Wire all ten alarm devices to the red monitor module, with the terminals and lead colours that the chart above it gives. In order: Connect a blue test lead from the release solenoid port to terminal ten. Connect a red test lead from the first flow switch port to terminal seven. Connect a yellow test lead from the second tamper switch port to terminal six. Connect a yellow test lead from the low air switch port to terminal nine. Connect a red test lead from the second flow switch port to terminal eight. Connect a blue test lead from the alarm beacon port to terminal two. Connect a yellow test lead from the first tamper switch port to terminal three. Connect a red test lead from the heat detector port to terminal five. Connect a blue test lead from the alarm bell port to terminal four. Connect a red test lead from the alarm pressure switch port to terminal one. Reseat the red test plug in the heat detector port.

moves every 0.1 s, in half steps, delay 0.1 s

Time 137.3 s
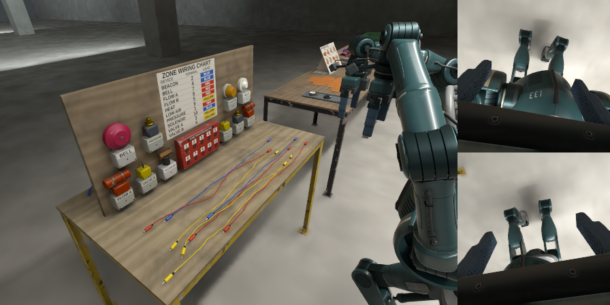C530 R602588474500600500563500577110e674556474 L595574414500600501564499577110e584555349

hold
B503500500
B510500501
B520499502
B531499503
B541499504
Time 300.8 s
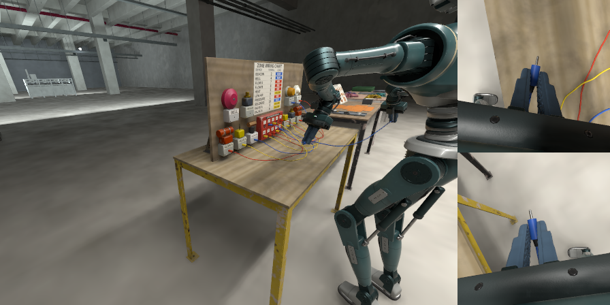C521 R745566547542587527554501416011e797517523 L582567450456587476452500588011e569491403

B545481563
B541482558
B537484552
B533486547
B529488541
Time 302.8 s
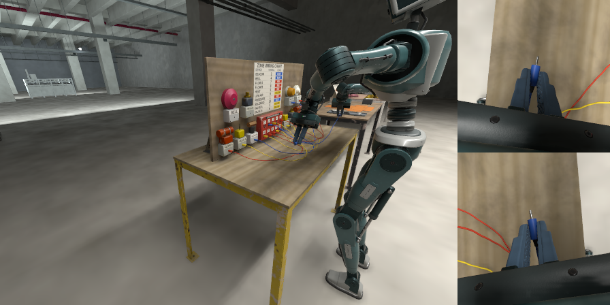C521 R694565592526587542584501446011e754516585 L571566452461586467438502578011e575491402

R420494494499464504500e445502524 L460476531496534501500
R411492482499464504500e432504524 L456474530496536501500
R404494474499466503500e418500527 L448472533496536499500
R396494471499466503500e407494526 L442470539496534499500
R396494469499466504500e407482524 L439472543496532499500
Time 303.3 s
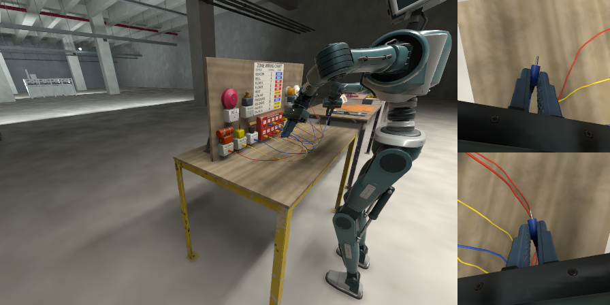C521 R671564587509587548597503475011e735516591 L558559461452585477465505593011e575488402

R398494462499466504500e404474521 L434472547496534501500
R399492455499466503500e402470515 L431470550494534502500
R403492447499466503500e403470508 L427470553494536500500
R410494443499464503500e413478499 L426470554496536499500
R419496437499462504500 L429468550496538499500
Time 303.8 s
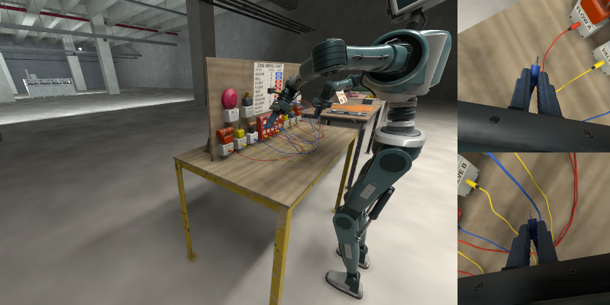C521 R645562575492587548600506506011e710510594 L540552474447584489495510599011e573485407

R427496437499462504500 L434466547494538500500
R429498442499464504500 L441470542494538500500
R425500454499464503500 L446472538496538501500
R414504479499464503500 L456476530496536501500
R401506503499464503500 L462480526496536501500
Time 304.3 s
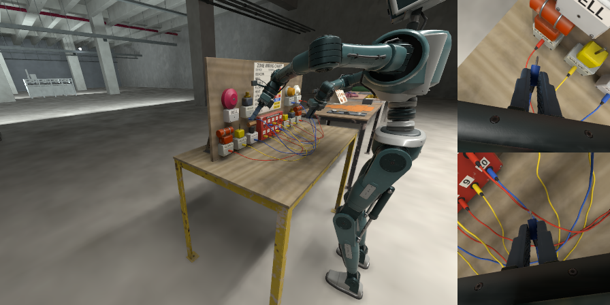C521 R625562562475587542592508538011e695510590 L525544484446584503528514595011e572482410

R402510522499466504500 L469488521496534499500
R410516527499470504500 L472496518496530499500
R422520532499472503500 L477502514496528499500
R432524536499474503500 L483508512496526501500
R441526538499474503500 L487512511496524501500
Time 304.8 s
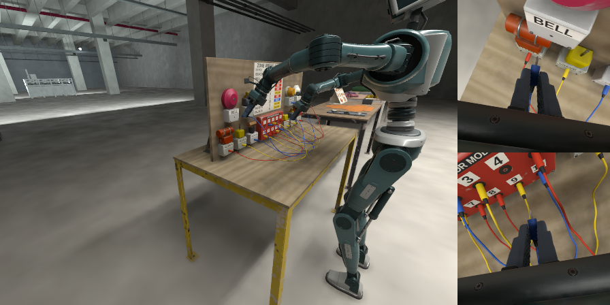C521 R602566569463587533578510562011e688508588 L518543489448584515552518583011e571482411

R451526534499476503500 L488512508496524499500
R460524531499480503500 L489510510497520499500
R469520526501484502500 L489508510498516501500
R479514518501490502500 L489504510498510501500
R488506513 L492502507
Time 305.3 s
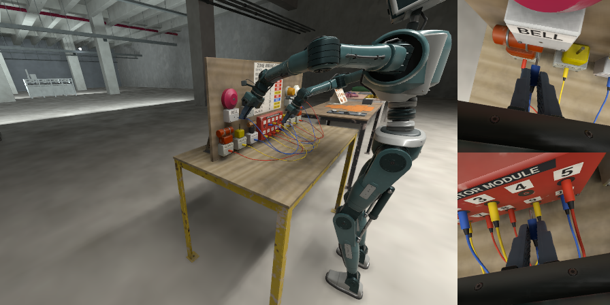C521 R592571576456586526567512574011e686509587 L515545491451585521565520573011e571483412

L495502504
R499500503
hold
hold
R495498504497500499500 L496498506
R488498508497500497500 L491496510499500498500
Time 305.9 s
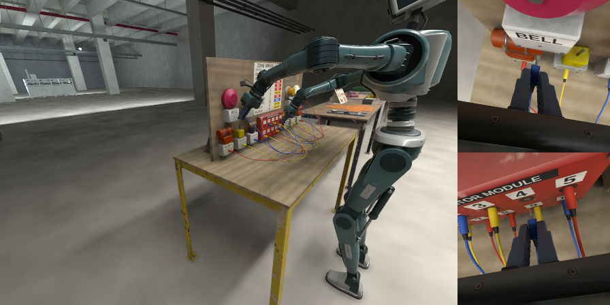C521 R592572577456586526567512574011e686509587 L514546492451585521565520573011e571483413

R485498512 L488498513
R485500512 L487498511
R489500510 L489500510
R491498510 L489500510
R494498506
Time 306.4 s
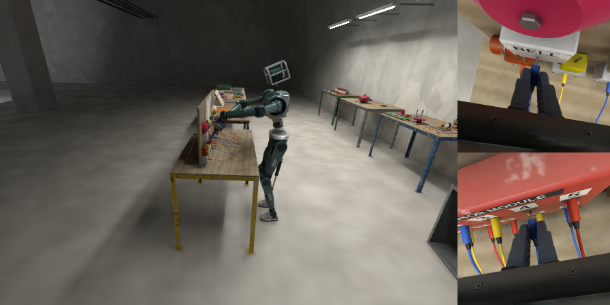C523 R469679820451587491504512599011e538616886 L464653706450585485504520598011e558591683

hold
hold
R487500501 L487498501499500502500
R476500502500500504500 L478498502499500504500
R471500502 L471500502500502506500
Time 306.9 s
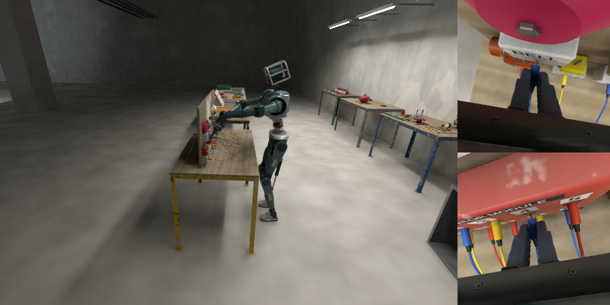C523 R468679820452587491504512599011e538616884 L463653706450585484503520598011e557591685

R467500503500500506500 L467500503
R471500502 L471498502
hold
L476498502
hold
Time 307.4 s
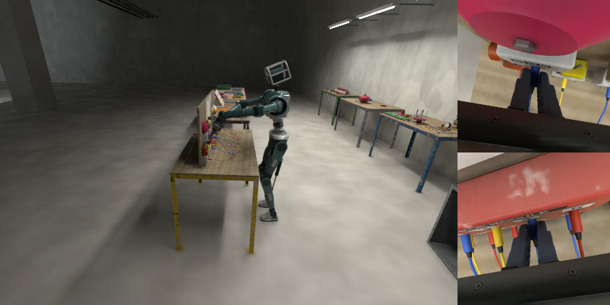C523 R466680821452587492504512599011e538616883 L461653706450585484504520598011e555591686

R478498502 L480498501e497492503
R489498502500500504500 L491498501500500504500
R500498500499500502500 L502498501499500502500
R502498501 L504498501
R502498501
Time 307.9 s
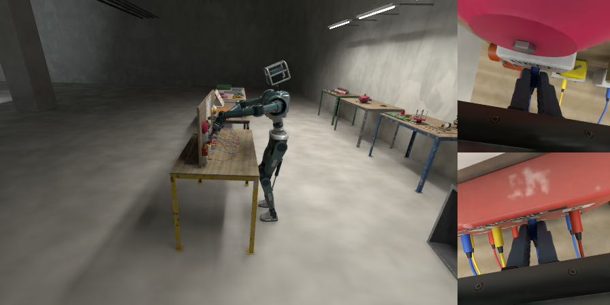C523 R466680821452587491504512599011e538616884 L461653706450585484504520598011e556590685

hold
hold
R502498501500500500513 L502498501502500501513
hold
L503500499500500500500
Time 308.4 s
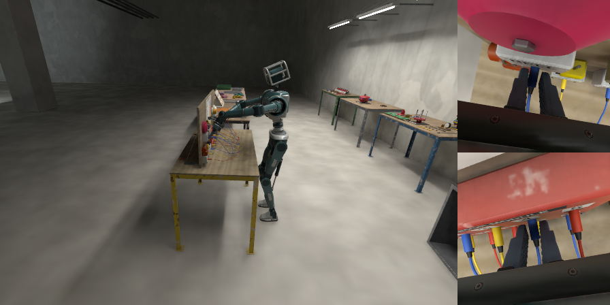C523 R467679821451587491504512599024e538616885 L461653706449585485504520598024e556590685

hold
L500502500
hold
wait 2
R502494501500504500500 L504494501500496500500
R507488503500506500500 L507486503502492501500
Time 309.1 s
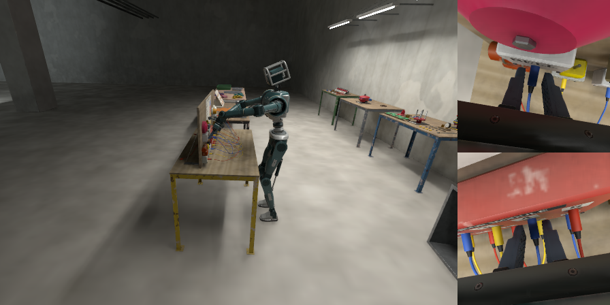C523 R467679821451587492505512599024e538616885 L462653706450585484503520598024e557590685

R525478507500512500500 L520478503501486503500
R546474515503520499500 L535476502501478503500
R570476519503530499500 L556478504503470503500
R589482525503536499500 L570484500505464504500
R600488529503538497500 L577488499505462504500
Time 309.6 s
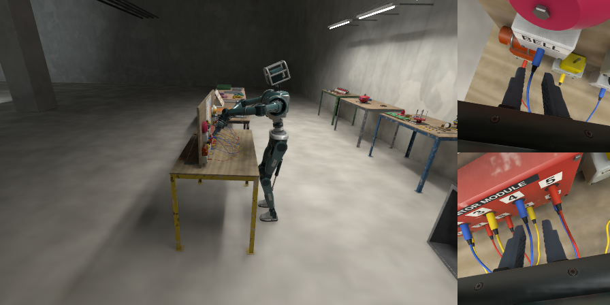C523 R481673825451587503525511596024e540614891 L473648707451584476481517597024e562588681

R604488530503538497500 L581490500504462501500
R603488534503538497500 L581490500504462501500
R601490540503540497500e518516526 L582490498503462503500
R589494554503540497500 L581492500505462504500
R580500570503540497500 L578498501505462504500
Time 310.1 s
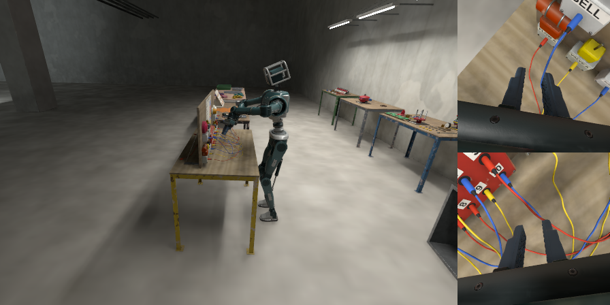C523 R506671835457588521556508582024e544617898 L494645707459584464449512585024e571589676

R569504583503538497500e531496550 L576512503504462501500
R565506590503538497500e533484555 L571528503504462501500
R561504593503540497500e540484560 L569540504506460502500
R561504593501540496500 L569546504505462504500
R563506594501540496500 L569546504503462503500
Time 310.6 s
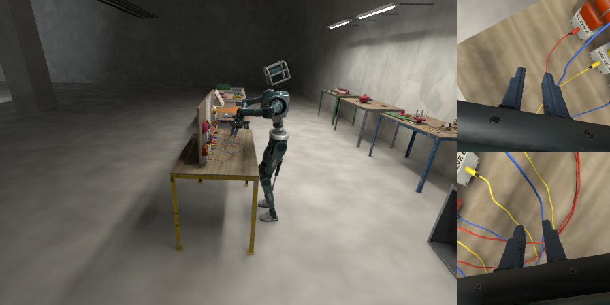C523 R523671858469588535581506558024e554615912 L513652708471584455423507563024e574592674

R562506591503538497500 L568546506503462503500
R563504589503538497500 L567546508505462504500
R562504591503540497500 L568548506505462504500
R562504591503540497500 L568546506505462504500e500510500
R563504589503538497500 L568546506504460501500e498510499
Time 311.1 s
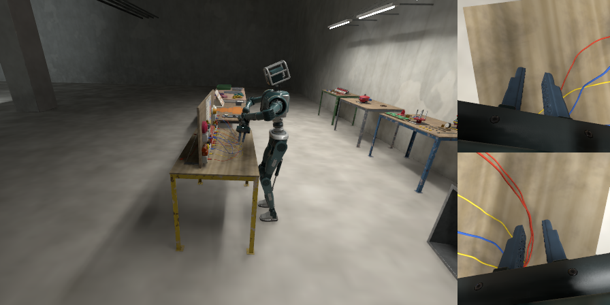C523 R539673882485588546596503527024e572611927 L530664709484585450406503534024e575595674

R562504587503536497500 L566544507506462502500e499512502
R555504580503534497500 L561542508503466503500
R543502561503528499500 L545532504503474503500
R528502538501518498500 L531522503502482501500
R513500518500508500500 L515510501
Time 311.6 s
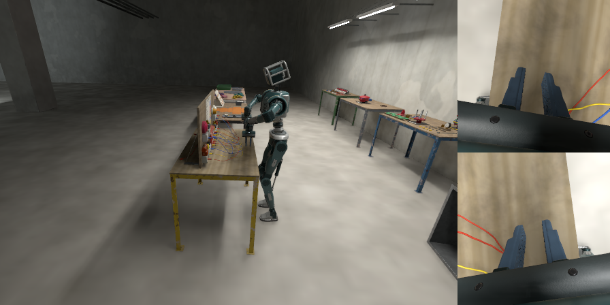C523 R551674900499587549600501500024e589605935 L544674711496587450400500508024e575598674

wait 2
R500500500
hold
B499502504
B497506511
B495511521
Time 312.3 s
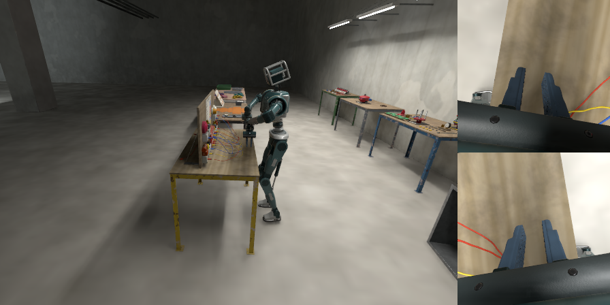C523 R551674900499587549600501500024e589605934 L545674710497587450400500506024e577598673

B493516529
B491520537
B489523544
B487526551
B486530558
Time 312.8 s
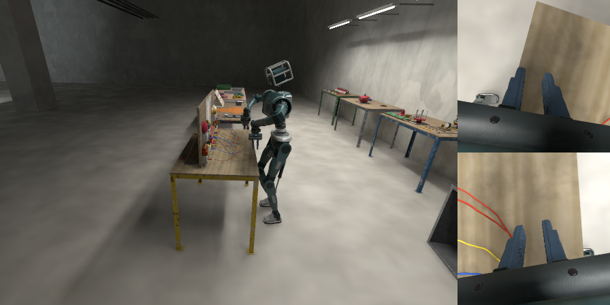C523 R544674881493587549599501513024e576605918 L562674692503587450400500494024e600598658

B485532563
B483534567
R500500500 B482536570
B481538573
B481538575
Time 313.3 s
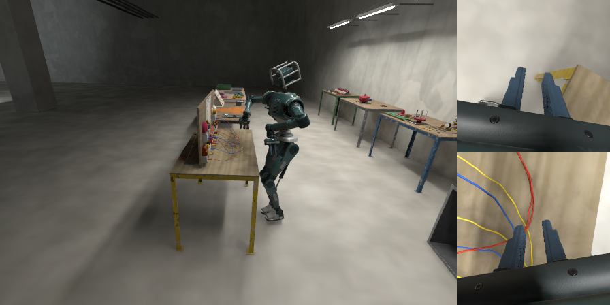C523 R537674844482587546593501536024e558605886 L599674664515587452404500471024e646598640

B481538574
B481538573
B481537572
B482536570
B484533565
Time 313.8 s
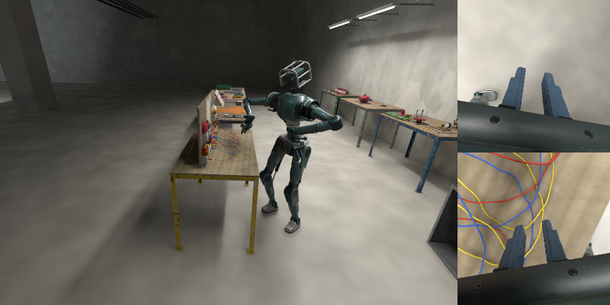C523 R539674801470587539581501559024e549605848 L647674644527587458416500446024e698598634

R499502502500500500500 B485532562
B486529556
R500500500 B488525549
B490521542
B492518534
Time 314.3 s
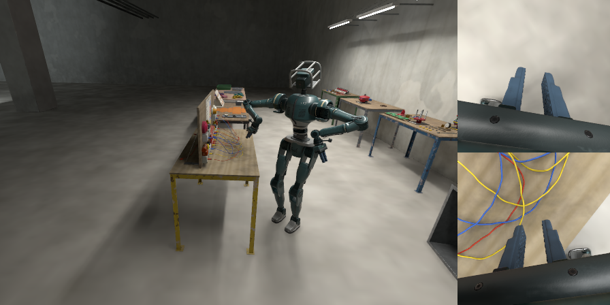C523 R549673770463587533567501574024e548605819 L686674638535587464428500430024e736598638

B494514527
B496510518
B498505509
B501502503
B507502503
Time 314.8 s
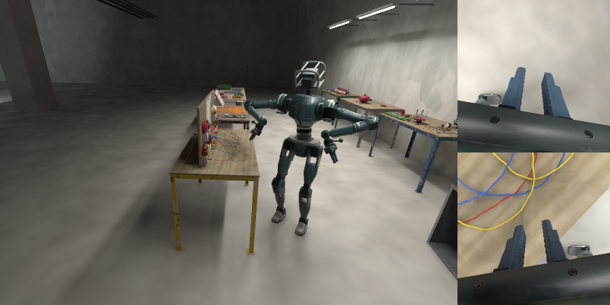C523 R554674759461587530561501579024e549605810 L700674638537587467434500425024e747598640

B515505507
B523509511
B531513514
B538516517
B544518520
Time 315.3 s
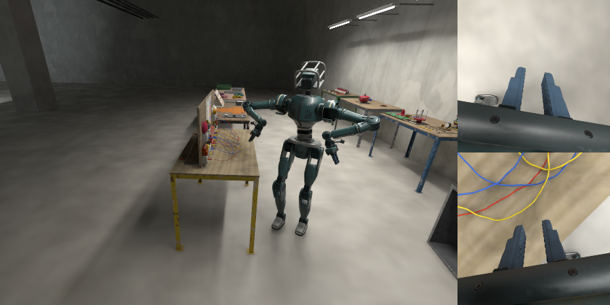C523 R550674745460587528558501581024e543605793 L700674629539587468436500423024e747598630

B549519522
B555522525
B559524527
B563526529
B566527530
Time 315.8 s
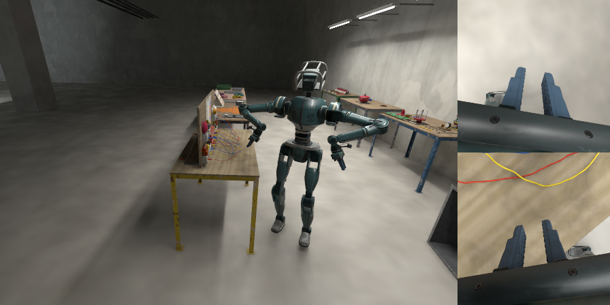C523 R543674705457587525551501586024e531605750 L702674603541587472443500418024e750598608

B567527530
B569528531
B568528531
B569528532
B566527530
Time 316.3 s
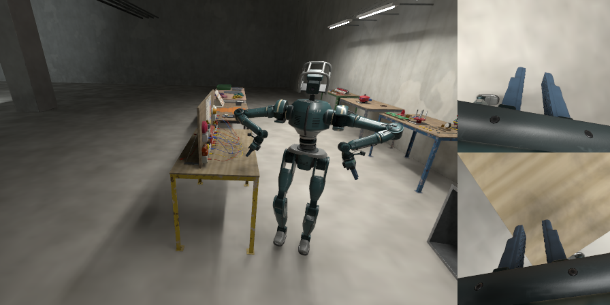C523 R538674654455587520541501591024e521605698 L708674570544587477453500412024e755598581

B564526529
B561525528
B558523527
B553521524
B547519521
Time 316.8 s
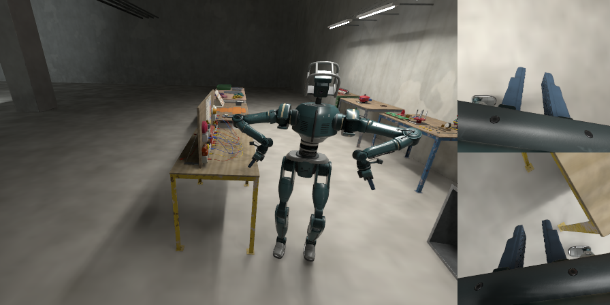C523 R539674608453587515532501595024e518605651 L717674542546587481462500407024e762598557

B540517518
B534514516
B527510513
B520507509
B512504505
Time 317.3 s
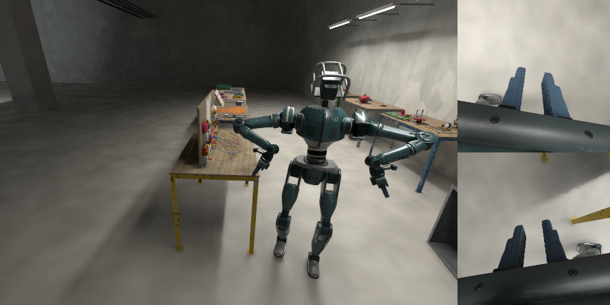C523 R542674581452587512526500597024e518605625 L724674525547587484468500405024e767598545

B505502502
B504500498
B507498494
B513496490
B519495487
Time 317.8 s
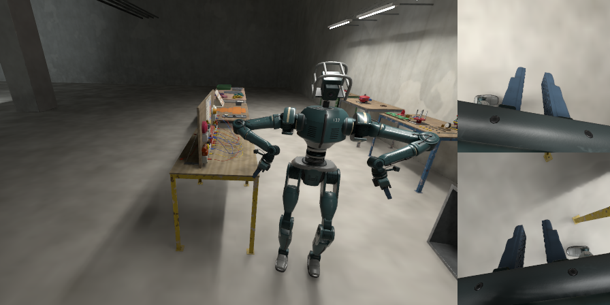C523 R541673578452587512526501596024e517605623 L723674522547587484467500406024e765598540

B525494483
B529493479
B534492475
B538490472
B543488469
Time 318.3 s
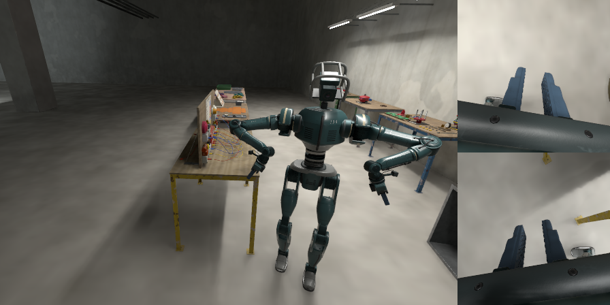C523 R531674573453587516533501594024e509605620 L708674504546587480460500408024e750598518

B547487465
B551486462
B555485460
B559484457
B562482454
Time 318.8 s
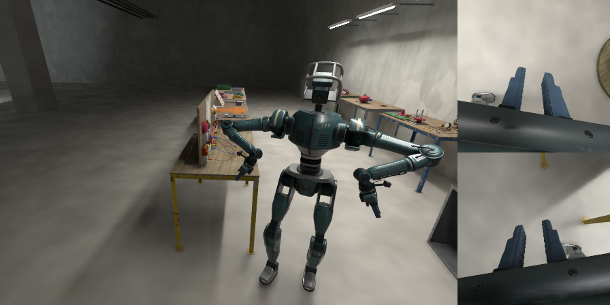C523 R511674568456587522545501589024e495605617 L677674476543587474449500414024e719598482

B565481452
B566481451
B569480449
B571479448
B573479446
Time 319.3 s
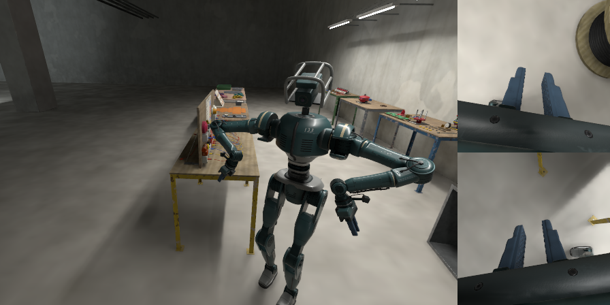C523 R484674564460587529561501580024e476605616 L630674444538587467434500425024e672598443

B573479445
B574478445
B575478445
B575478445
B574478445
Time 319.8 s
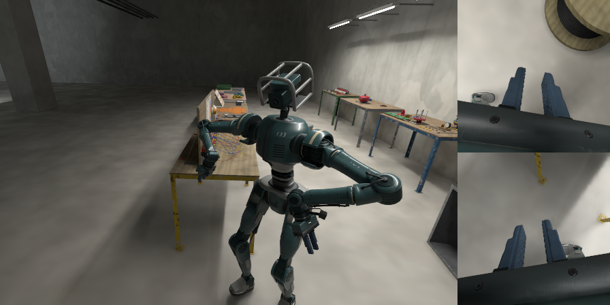C523 R453674567467587537575501566024e456605618 L573674420531587460421500439024e613598410

B574478445
B573479446
B571479447
B569480449
B567481450
